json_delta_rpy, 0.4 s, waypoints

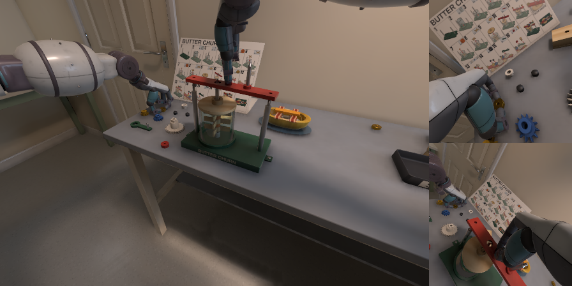R 695 218 241, 6 -3 -100, 92 39 5, 0, tips 22 46 153, 24 69 155, 9 55 79. L 805 587 -1, 0 0 -100, -100 8 0, 12, tips 25 -35 133, 26 -78 135, 9 -56 78. Base. Camera 261 39 372, 71 36 -61, 45 -89 0

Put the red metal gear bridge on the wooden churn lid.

{"right": {"position": {"x": 0.0, "y": 0.2, "z": -7.0}, "rotation": {"roll": -1.5, "pitch": -0.5, "yaw": 2.1}, "thumb": {"thumb_x": 4.0, "thumb_y": 17.0, "thumb_z": -6.1}, "index": {"index_x": 3.2, "index_y": -17.2, "index_z": -6.7}, "middle": {"middle_x": 0.0, "middle_y": 0.0, "middle_z": -0.1}}, "left": {"position": {"x": 0.0, "y": 0.3, "z": -0.5}, "grip": 0.00, "thumb": {"thumb_x": 0.7, "thumb_y": -6.2, "thumb_z": -2.1}, "index": {"index_x": 0.9, "index_y": 6.3, "index_z": -2.2}, "middle": {"middle_x": 0.0, "middle_y": 0.6, "middle_z": 0.6}}, "base": {"forward": 0.1, "left": -0.1, "turn_left": 0.0}}
